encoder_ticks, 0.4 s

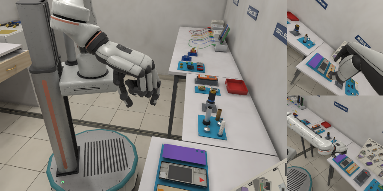R joints 92 15 97 -107 -72 102, 209 -573 286, 16 -10 -98, 93 -32 18, 31, tips 21 30 177, 21 103 178, 9 62 105, -14 57 94, -31 56 85. Torso joints 517. Camera 97 -1083 621, 20 83 -52, 98 -21 3
3099,2217,3157,826,1233,3205,31,21,30,177,21,103,178,9,62,105,-14,57,94,-31,56,85,517

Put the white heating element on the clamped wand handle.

2986,2201,3224,858,1429,3165,33,21,28,177,21,104,178,9,62,106,-14,57,94,-30,56,85,517
